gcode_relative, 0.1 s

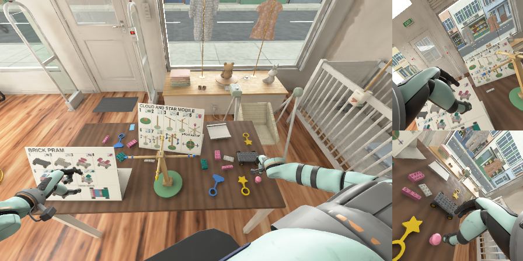R 313 -498 151, 2 -6 -100, 83 -55 5, 50, tips 13 8 105, 20 70 105, 5 71 105. L 448 219 362, 23 -37 -90, -92 21 -32, 28, tips 12 -11 105, 13 -67 105, 5 -37 62. Base. Head -25 46. Camera 65 -34 858, 63 -29 -72, -42 -91 0

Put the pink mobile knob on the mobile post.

T1 G91 G1 X-3.8 Y-9.6 Z-19.1 A1.0 B0.4 C-2.6 S50.2
T2 G91 G1 X-0.2 Y-0.3 Z0.1 A0.0 B0.0 C0.0 S28.4
